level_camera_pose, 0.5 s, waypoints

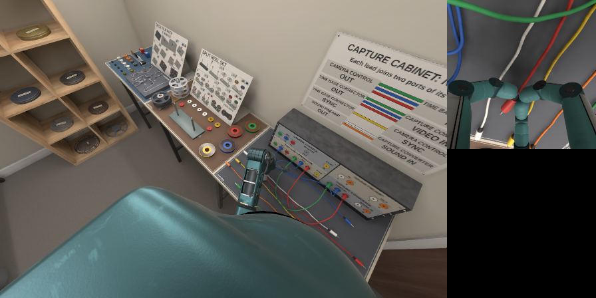R 184 738 337, 0 100 0, -83 0 -56, 5, tips 0 -15 136, 5 3 135, -10 6 135. Base. Camera 1614, 0 84 55, 100 0 0
R546684334500600500417500444005t500500500i500500500m500500500 B500500500

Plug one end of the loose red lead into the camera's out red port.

R550667338485596525401488489000t500504498i496498497m504497497
